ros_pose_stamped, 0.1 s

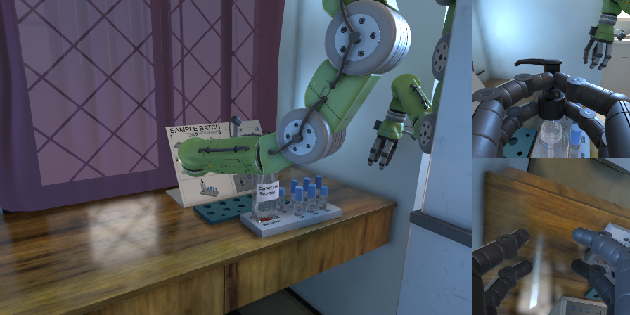R 357 -349 921, 18 9 -98, -39 92 1, 41, tips 19 -29 146, 18 29 147, -18 29 146, -18 -29 146. L 428 72 1009, 25 -97 -1, -97 -24 -2, 0, tips 18 7 143, 18 -5 141, -18 -19 147, -18 20 147. Base. Camera -331 592 1206, 85 -47 -25, -48 -88 1
right_pose: {position: {x: 0.3570, y: -0.3494, z: 0.9214}, orientation: {x: -0.198, y: 0.975, z: 0.024, w: 0.098}}
right_gripper: {position: 0.0413}
right_thumb: {thumb_x: 0.0187, thumb_y: -0.0286, thumb_z: 0.1465}
right_index: {index_x: 0.0184, index_y: 0.0287, index_z: 0.1466}
right_middle: {middle_x: -0.0184, middle_y: 0.0290, middle_z: 0.1464}
right_ring: {ring_x: -0.0184, ring_y: -0.0285, ring_z: 0.1461}
left_pose: {position: {x: 0.4276, y: 0.0719, z: 1.0093}, orientation: {x: 0.557, y: -0.443, z: 0.559, w: 0.426}}
left_gripper: {position: 0.0000}
left_thumb: {thumb_x: 0.0181, thumb_y: 0.0069, thumb_z: 0.1433}
left_index: {index_x: 0.0184, index_y: -0.0049, index_z: 0.1414}
left_middle: {middle_x: -0.0184, middle_y: -0.0195, middle_z: 0.1468}
left_ring: {ring_x: -0.0184, ring_y: 0.0198, ring_z: 0.1466}
base: {forward: 0.0000, left: 0.0000, turn_left: 0.000}

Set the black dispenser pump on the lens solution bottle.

right_pose: {position: {x: 0.3567, y: -0.3496, z: 0.9214}, orientation: {x: -0.198, y: 0.975, z: 0.025, w: 0.098}}
right_thumb: {thumb_x: 0.0187, thumb_y: -0.0283, thumb_z: 0.1458}
right_index: {index_x: 0.0184, index_y: 0.0282, index_z: 0.1462}
right_middle: {middle_x: -0.0184, middle_y: 0.0289, middle_z: 0.1464}
right_ring: {ring_x: -0.0184, ring_y: -0.0288, ring_z: 0.1461}
left_pose: {position: {x: 0.4277, y: 0.0716, z: 1.0029}, orientation: {x: 0.555, y: -0.441, z: 0.560, w: 0.428}}
left_thumb: {thumb_x: 0.0181, thumb_y: 0.0029, thumb_z: 0.1413}
left_index: {index_x: 0.0184, index_y: -0.0004, index_z: 0.1394}
left_middle: {middle_x: -0.0184, middle_y: 0.0010, middle_z: 0.1388}
left_ring: {ring_x: -0.0184, ring_y: -0.0012, ring_z: 0.1386}
